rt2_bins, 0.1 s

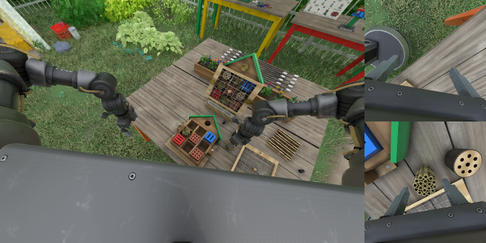R 386 -267 90, -1 0 -100, 67 -75 0, 72. L 390 325 160, 0 -1 -100, 100 7 0, 110. Base. Camera 115 8 776, 48 6 -88, 12 -99 0

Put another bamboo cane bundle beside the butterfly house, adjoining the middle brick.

0 128 128 125 128 128 128 89 128 128 128 128 128 128 0 128 128 128
